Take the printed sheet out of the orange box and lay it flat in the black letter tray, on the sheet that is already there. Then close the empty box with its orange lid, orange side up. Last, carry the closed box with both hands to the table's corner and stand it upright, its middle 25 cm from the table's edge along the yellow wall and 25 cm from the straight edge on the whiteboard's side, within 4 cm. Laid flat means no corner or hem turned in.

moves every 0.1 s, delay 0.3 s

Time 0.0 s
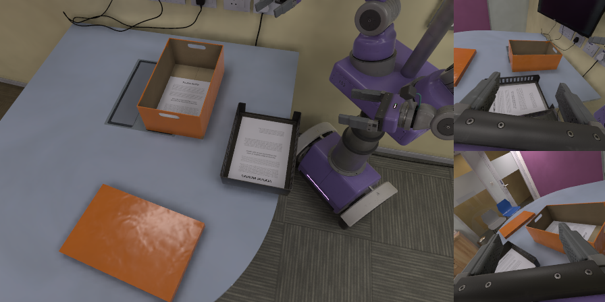C559 R533667500422513439444530578094e595590513 L578659383419531549553503585094e670582368

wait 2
L501503499497501500500
L502507498492503500500
L503512497487506500500
L504516495482509500500
L506520492476511501500
L507522487471513501500
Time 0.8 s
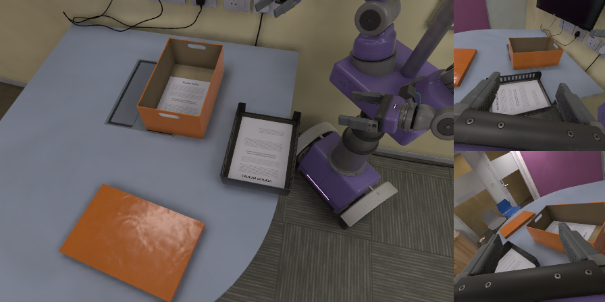C559 R533667499422513439444530578094e595590513 L578661382420535549555510583094e670582368

L508525482466516501500
L508526475462519501500
L507526468459522502500
L506524460455524502500
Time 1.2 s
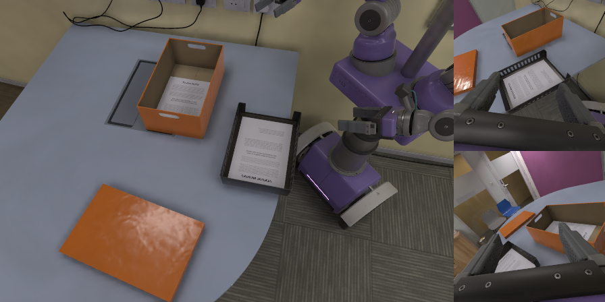C559 R533667500422513439444530578094e595590513 L581672377430555545570543557094e669583367

L505520452451527502500
L502513445448529502500
L497507443448532501500
L491502449448534499500
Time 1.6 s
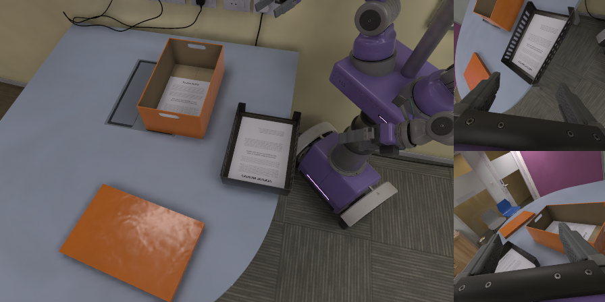C559 R533667499422513439444530578094e595590513 L584682360440576524577563493094e667583367

L485499453449536498500
L479495456449537498500
L474489460450537498500
L468483466450536498500
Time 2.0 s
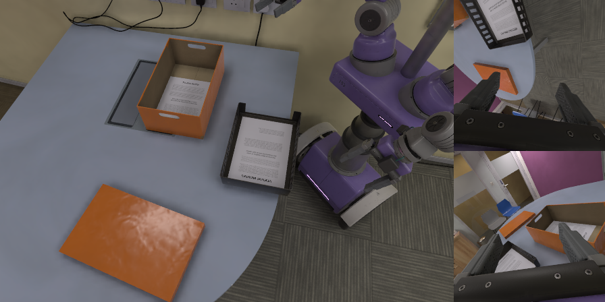C559 R533667499422513439444530578094e595590513 L580683338443582492552528420094e663584365

L464478475451536499500
L461474485452536500500
L461473493455535501500
L461473503457533501500
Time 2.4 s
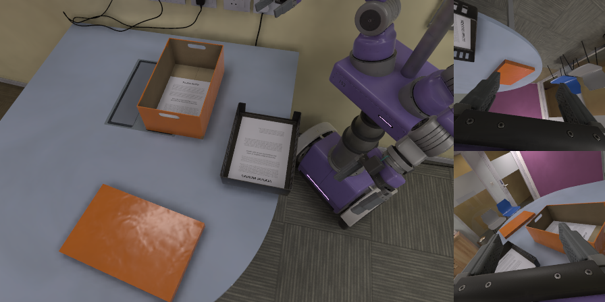C559 R533667499422513439444530578094e595590513 L569678325435570471508468406094e657585365

L464475510460531502500
L467477517463529503500
L472480520467526504500
L476483522472523504500
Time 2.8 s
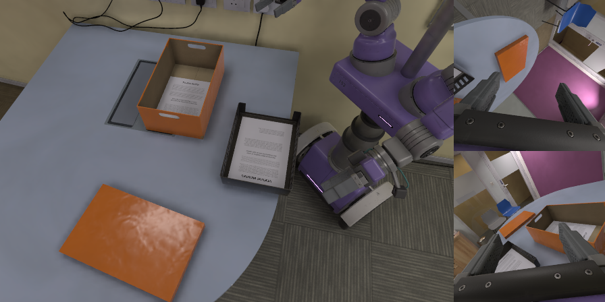C559 R533667499422513439444530578094e595590513 L550665324416545471468414460094e649587364

L486492511481515503500
L504511480497498501500
L519523455509486500500
L522523455512484500500
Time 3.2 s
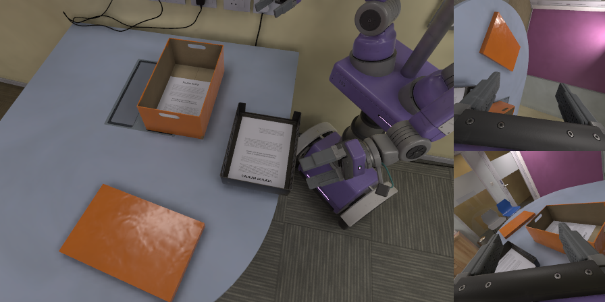C559 R533667499422513439444530578094e595590513 L541658332407532484467406506094e646588364

L516515470508488501500
L508507487504494500500
hold
hold
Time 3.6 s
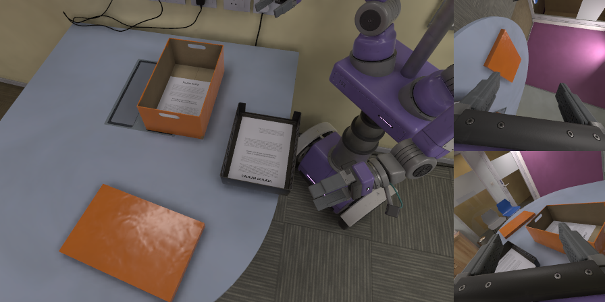C559 R533667499422513439444530578094e595590513 L548667315410534471468406491094e643592360

hold
hold
R497502498500499499500
R492504493501498499500
R486507487502496498500
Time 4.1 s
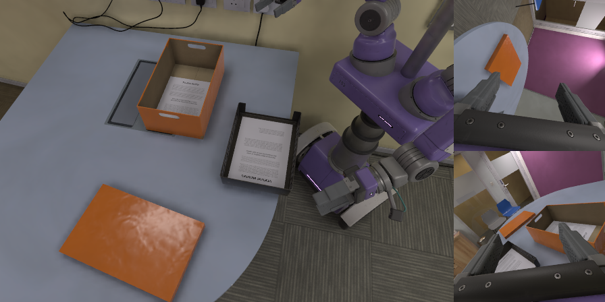C559 R533667499422513439444530578094e595590513 L548667314411534470467406489094e643592359

R481510481503494497500
R477512476503493497500
R472513471504492496500
R468513466505492496500e486507499
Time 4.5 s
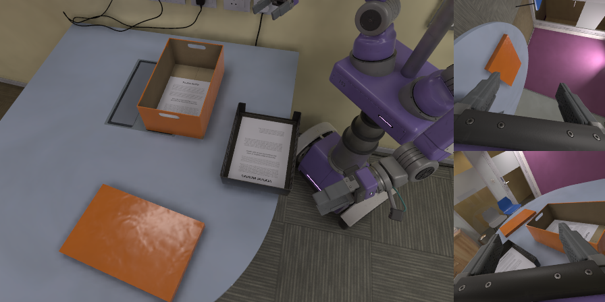C559 R529669496425516436442530576094e592591513 L548667315411535470467406489094e643592359

R466513463507493496500e486508498
R464514463508494496500e484508497
R461513463510495497500e482509495
R458512465511498498500e482509495
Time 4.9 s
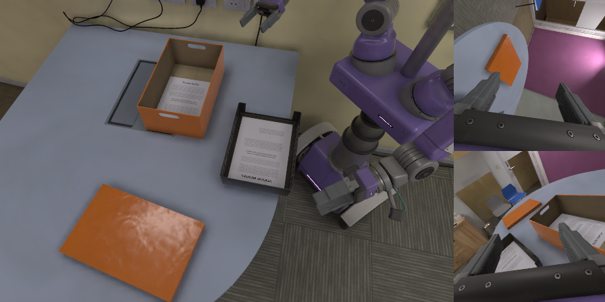C559 R518674485433523429435529571094e587593513 L548667315411535470467406489094e643592360

R457510469512500498500e482510494
R456508473513502498500e483510494
R454505478513505499500e483511494
R453501482513508499500e483511494
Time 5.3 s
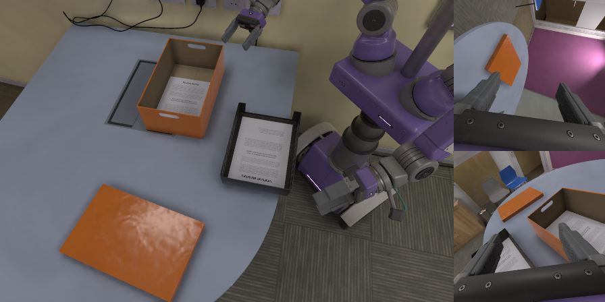C559 R501680469440535429431522569094e579597511 L548667315411535470467406489094e643592360

R453497486512510499500e484511493
R455493489511512500500e484512492
R457489491510513499500e485513492
R460485493509514498500e485513492 L500500500
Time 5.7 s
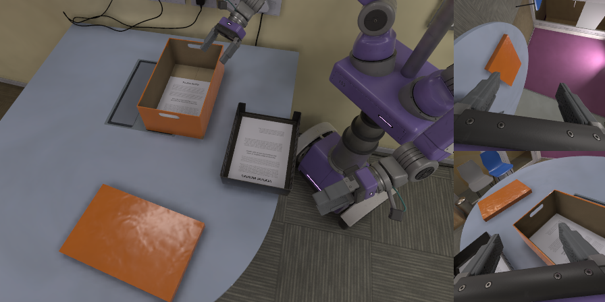C559 R479682458436550442437509577094e570604508 L548667315411535470467406489094e643592359

R463482497507517498500e485513491
R470482498505517496500e486512491
R474480502504518497500e487511489
R481482503503517495500e488511489
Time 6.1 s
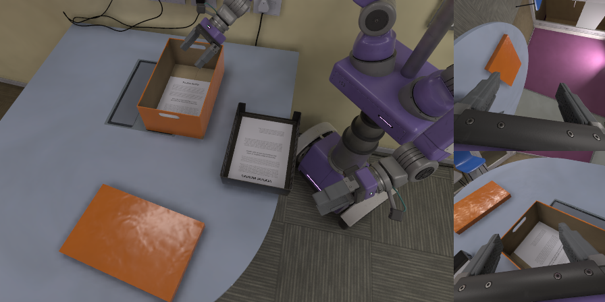C559 R462677454428558462453499588094e563609505 L548667315411535470467406489094e643592359

R487485504502518494500e488512489
R492486505501517493500e489512490
R497489507500516492500e490511490
R502492507499515491500e491510490
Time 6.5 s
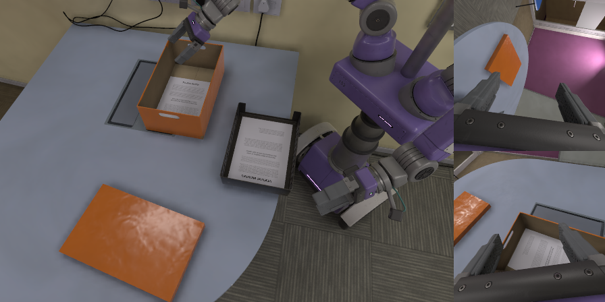C559 R452670455426565484477497597094e558615500 L548667315411535470467406489094e643592359

R506495507498515490500e492510491
R508497506498513490500e493509491
R509498506499511491500e494508491 Le497499502
R509499505499510491500e494507492
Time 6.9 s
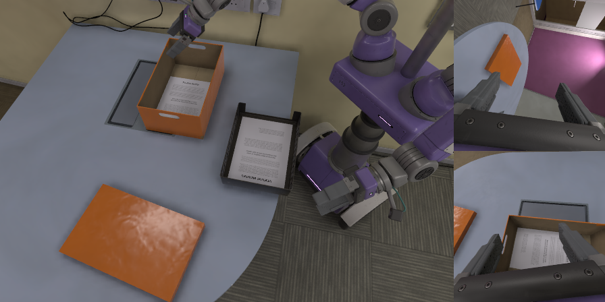C559 R451665457432574501500499600094e554619497 L548667315411535470467406489094e643592359

R509500504499509492500e495506493
R509501503499507493500e496505494
R508501503499505495500e497504497
R506501502499504496500
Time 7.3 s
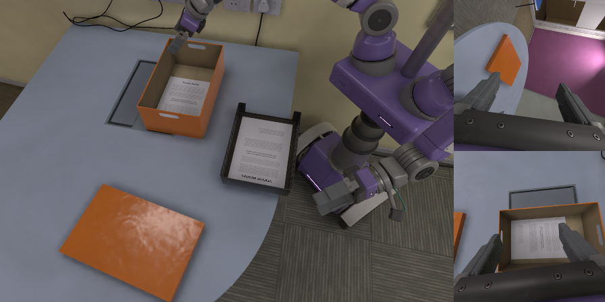C559 R455664460444582509516500599094e551622493 L548667315411534470467406489094e642591360

R503501502
R501500500500501499500
hold
hold
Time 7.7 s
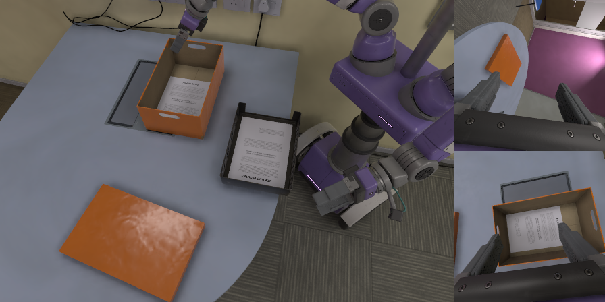C559 R458665461450586512523500597094e551623492 L548667315411535470467406489094e642592360

hold
R500501500 L500501500
R500505500e500506500 L500506500e500506500
R500512500e500513500 L500512500e500513500
R500519500e500520500 L500519500e500519500
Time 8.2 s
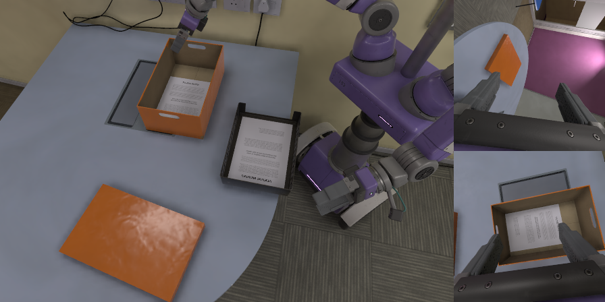C559 R458665461451587512524500597094e551623492 L548667315411535470467406489094e642592360

R500524500e500522501 L500523500e498522499
R500527500e500523501 L500527500e496524498
R500524500e500522501 L500524499e498523499
R500522500e500522500 L500523500e499522500
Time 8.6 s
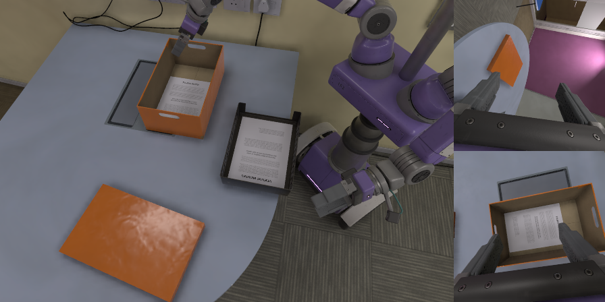C559 R458671461451587512524500597094e551630492 L548673315411535470467406489094e642599360

R500521501e500521500 L500521500e500522500
R500521501e500521500 L500521500e500521500
R499520500e500521500 L500521500e500521500
R500520500e500521499 L500520500e500521500
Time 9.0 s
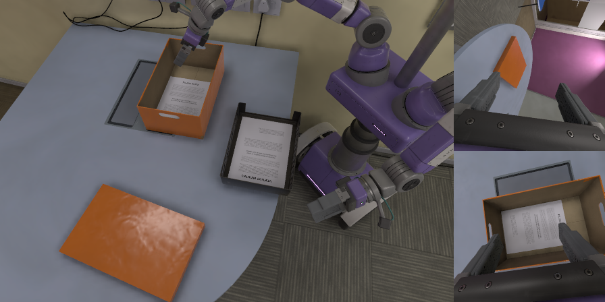C559 R458682461451587512524500597094e551640493 L548684315411534470467406489094e641609360

R500521500e500521499 L500521500e500521500
R500521500e500521500 L500520500e500521500
R500521499e500521500 L500521500e500521500
R500521500e500521500 L500521500e500521500
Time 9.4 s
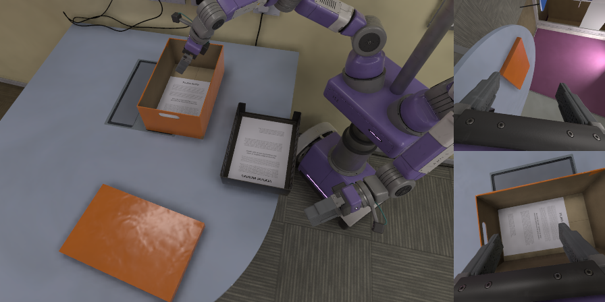C559 R458691461451587512524500597094e551649493 L548693314411534470467406489094e641617360

R500517500e500520499 L500518500e502520501
R500511500e500516498 L500511500e504515502
Le503507501
L500500500
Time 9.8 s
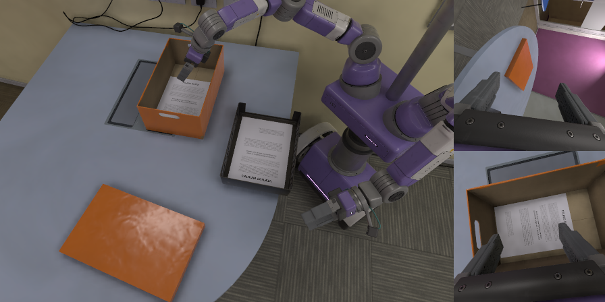C559 R458699461451587512524500597094e550656493 L548701314411534470467406489094e641624360

hold
hold
hold
R499507501500500498496
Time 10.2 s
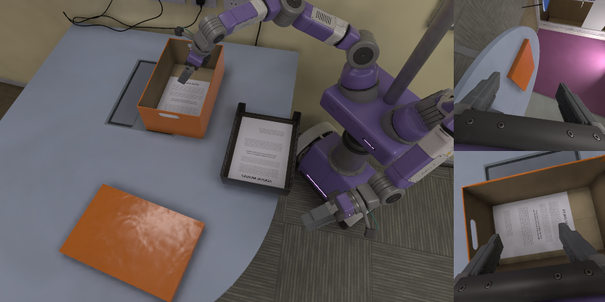C559 R458701461451586512524500597094e551660492 L548703315411534470467406489094e642628360

R498516501499500497484
R496531502499499494500
R494543503498499492473
R493550503498500491500
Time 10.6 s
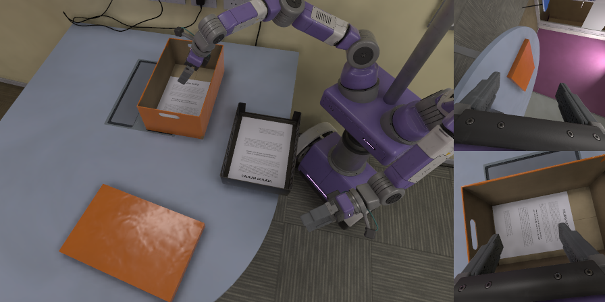C559 R458703461453587512524500597094e550661491 L548704314411534470467406489094e642628360

R492553503498500492482
R492553503499500494500
R491550503
R491542503
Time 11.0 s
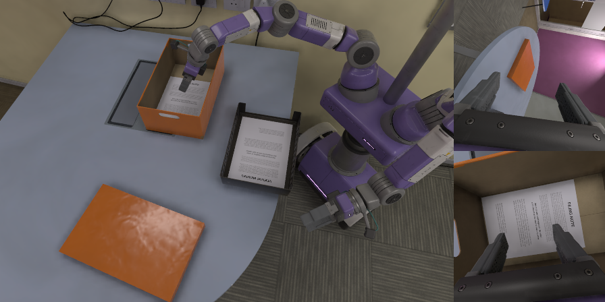C559 R456718462462592509523500597068e546670488 L548704314411535470467406489094e642628360

R492533502
R494524501
R495518501
R495514501
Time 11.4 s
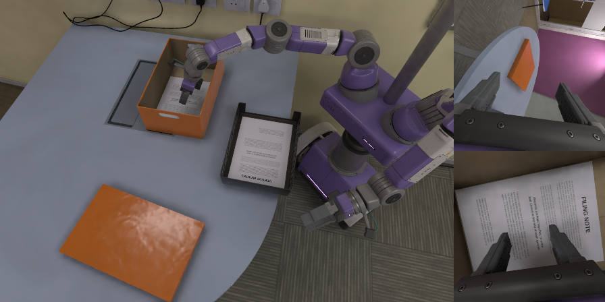C559 R452740463467594508523500597065e543683482 L548704314411535470467406489094e642628360

R496511501
R497507500
hold
hold
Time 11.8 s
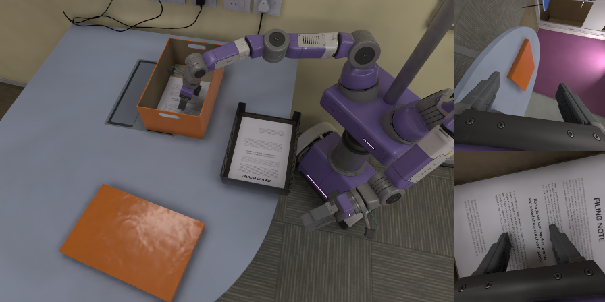C559 R450749464467594508523500597065e542690477 L548704314411535470467406489094e642628360

hold
R500502500
R500503500
hold
hold
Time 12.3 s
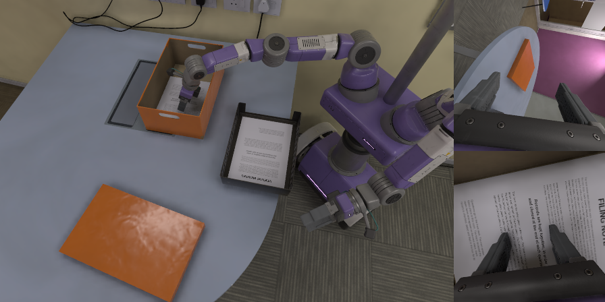C559 R449750464467594508523500597065e542691475 L548704314411535470467406489094e642628360

R500503500500500499490
R500503500500500499490
R500503500500500500490
hold
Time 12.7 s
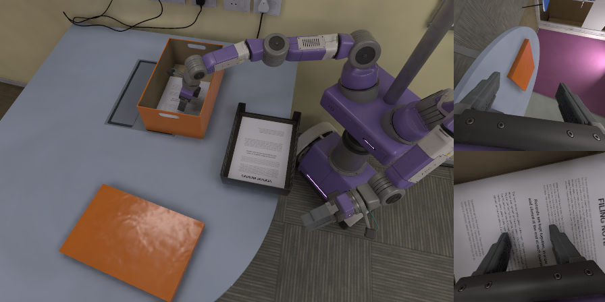C559 R449750464466594508523500597065e542691476 L548704314411534470467406489094e642628360

hold
R500503499500500500490
R500503499500500500490
R500503500500500500490
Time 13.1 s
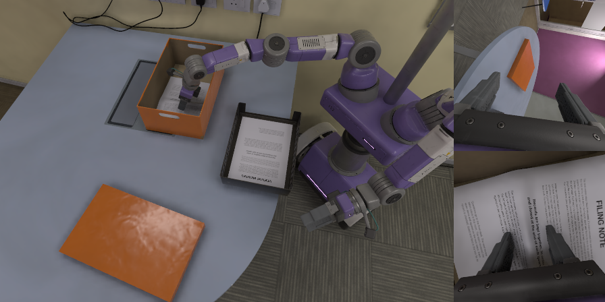C559 R449750464466594508523500597055e542691475 L548704315411534470467406489094e642628360

hold
R500503500500500499490
R500503500500500499490
R500503500500500500490
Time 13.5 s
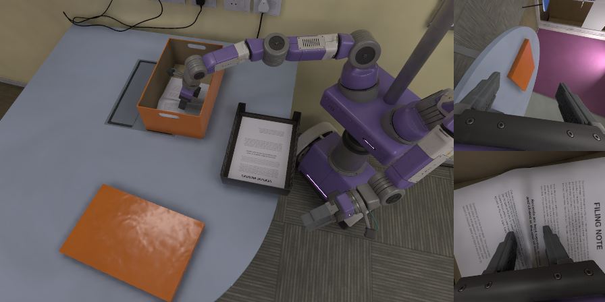C559 R449750464466594508523500597045e542691476 L548704314411534470467406489094e642628360

R500503500500500500490
R500503500500500500490
hold
hold
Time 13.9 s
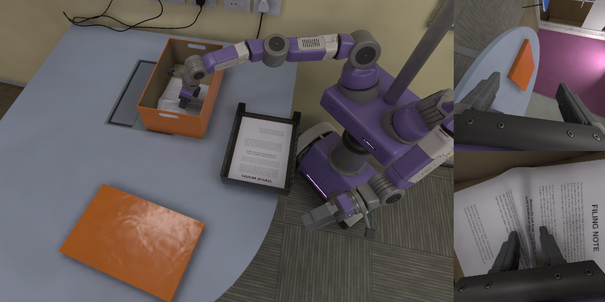C559 R449750464466594508523500597035e542691475 L548704315411534470467406489094e642628360

R500503500500500499490
R500503500500500499490
R500503500500500500490
hold
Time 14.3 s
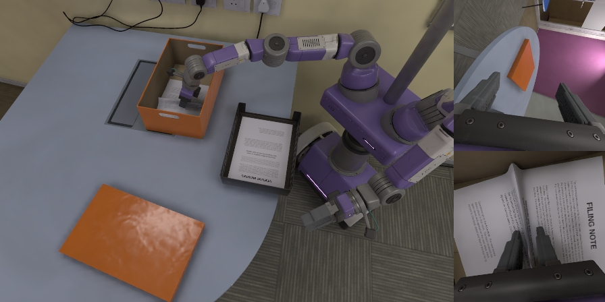C559 R449750464466594508523500597025e542691475 L548704314411534470467406489094e642628360

R501503501500500500490
R500503500500500500492
R500503500500500499495
hold
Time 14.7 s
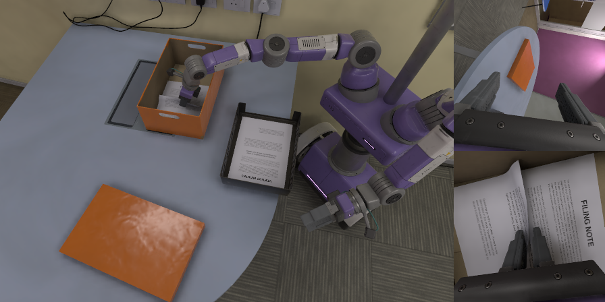C559 R449750464466594508523500597010e542691475 L548704315411534470467406489094e642628360

R500503501500500500500
hold
hold
hold
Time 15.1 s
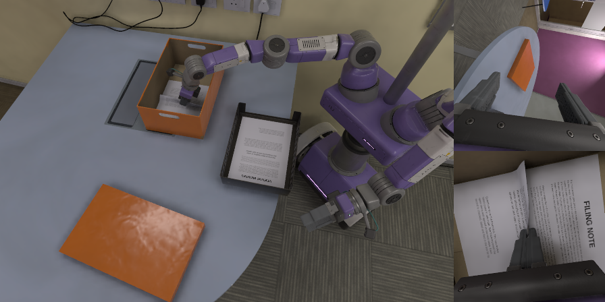C559 R449750464467594508523500597002e542691475 L548704314411535470467406489094e642628360

hold
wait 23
R500497500
R499489500500500500500
R498474500500500502500
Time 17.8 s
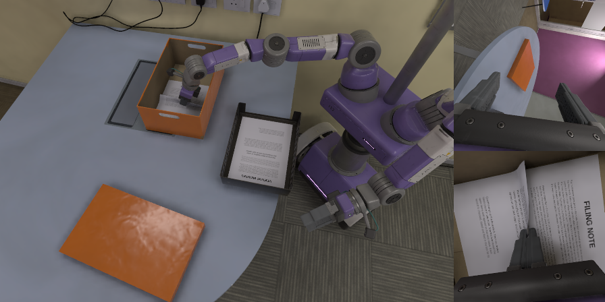C559 R449750464466594508523500597002e542691475 L548704314411534470467406489094e642628360

R498462500501500503500
R498455502501500503500
R498452500501500503500
R499448500501500504500
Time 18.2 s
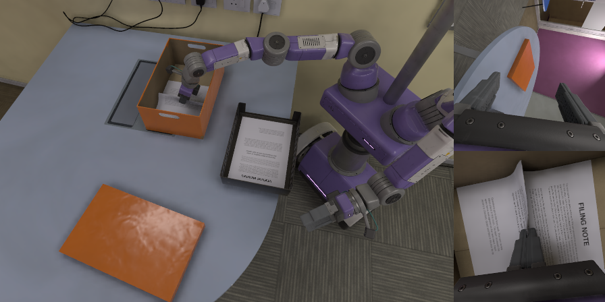C559 R449745464465593508523500597002e542688476 L548704314411535470467406489094e642628360

R501446500501500505500
R502444500501500505500
R502442499501500505500
R502441498501500506500
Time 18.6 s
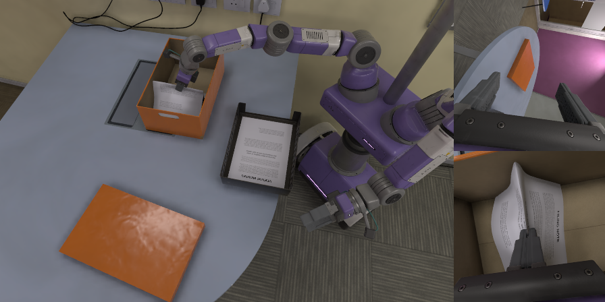C559 R448724464461591510523500597002e543678477 L548704314411535470467406489094e642628360

R504441499501500506500
R505443499501500506500
R507449496501500505500
R513468490
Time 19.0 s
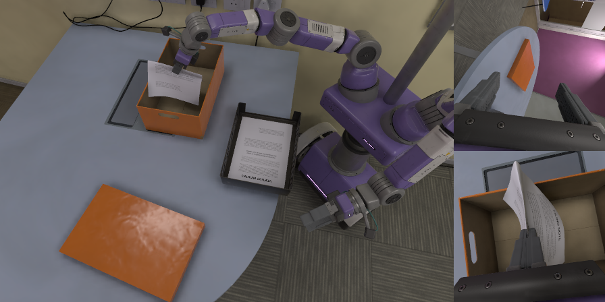C559 R449696464452587511523500597002e547663476 L548704314411535470467406489094e642628360

R519487486
R522497485500500499500
R526499481500500498500
R535500473500500497500
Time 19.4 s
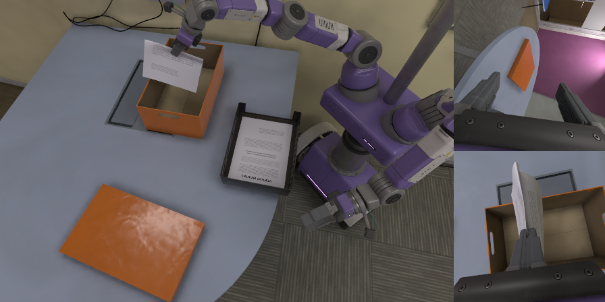C559 R453679461448584512523501597002e550657474 L548704314411535470467406489094e642628360

R542501468499500497500
R546502466499500497500e511485511
R546502465499500497500e509488505
R545503465499500497500
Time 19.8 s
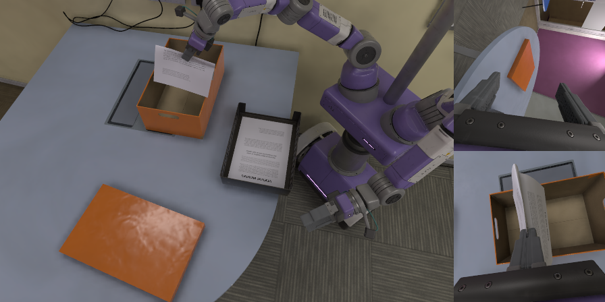C559 R464678453449585512523500597002e554650484 L548704314411535470467406489094e642628360

R544506466499500496500
R543508468499500496500
R542512469499500496500
R540514470499500496500
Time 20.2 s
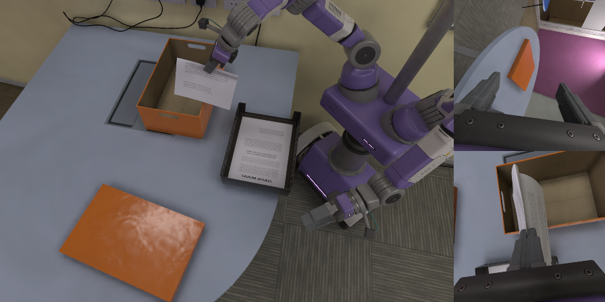C559 R486679436453587511523500597002e560643486 L548704314411535470467406489094e642628360

R539518471499500496500
R537521472499500496500e496504490
R536524473499500496500
R535525474499500495500
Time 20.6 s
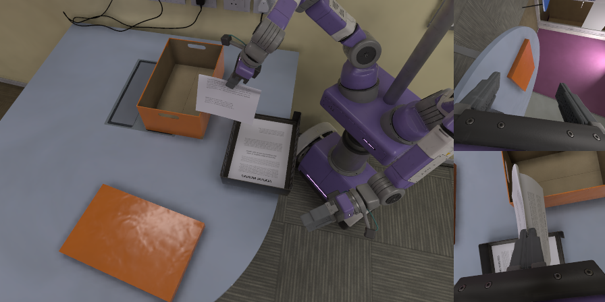C559 R503685423457590510523500597002e561640483 L548704314411535470467406489094e642628360

R535526475499500495500
R533525476499500496500
R528521479499499497500
R520515486
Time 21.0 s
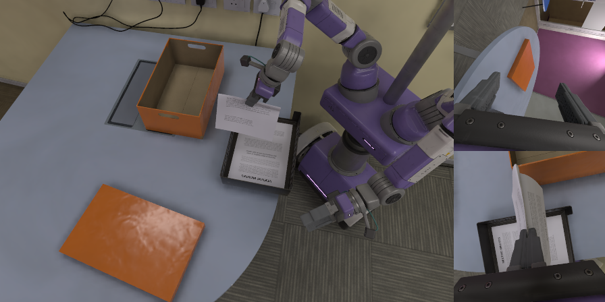C559 R517694413462592509523500597002e560642479 L548704314411535470467406489094e642628360

R512509492500500498500
hold
R501501499
hold
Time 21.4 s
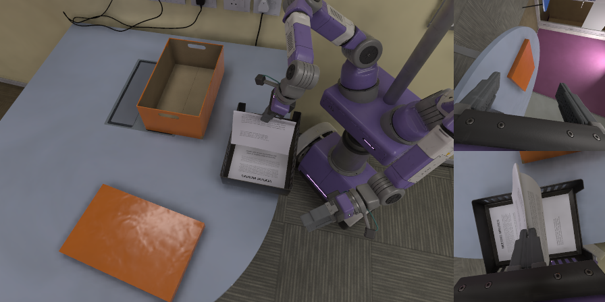C559 R529703404466594508523500597002e558644473 L548704314411535470467406489094e642628360

hold
hold
hold
hold
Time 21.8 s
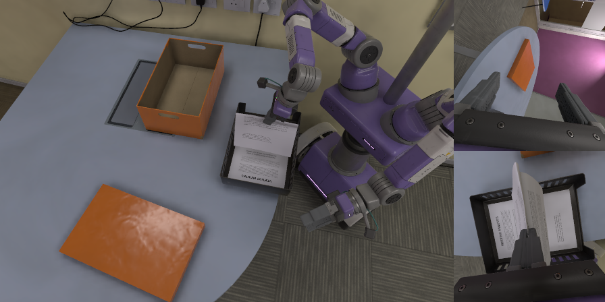C559 R530703403467594508523500597002e558645473 L548704314411535470467406489094e642628360

hold
hold
hold
hold
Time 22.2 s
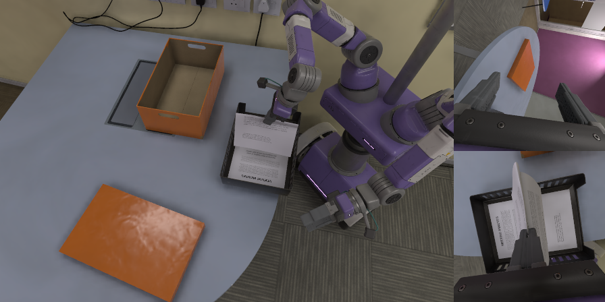C559 R530703403467594508523500597002e558645473 L548704314411535470467406489094e642628360

R500506500e496505501
R500513500
R500524500
R499531500
R500535500
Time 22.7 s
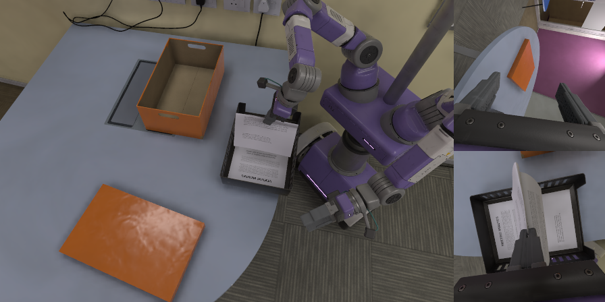C559 R530705403467594508523500597002e557646473 L548704314411534470467406489094e642628360

R500536500
R500536500e490517498
R500535500e490518497
R500535500e491518497
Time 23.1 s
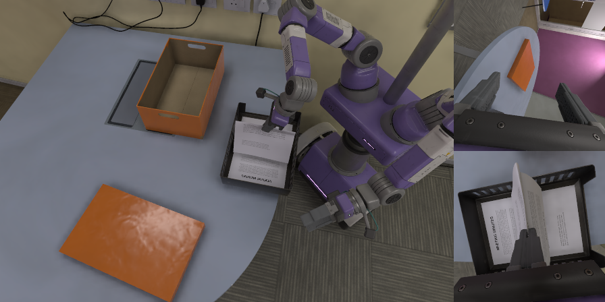C559 R530718403467594508523500597002e553651472 L548704314411535470467406489094e642628360

R500535500
R500533500
R500529500
R501525500
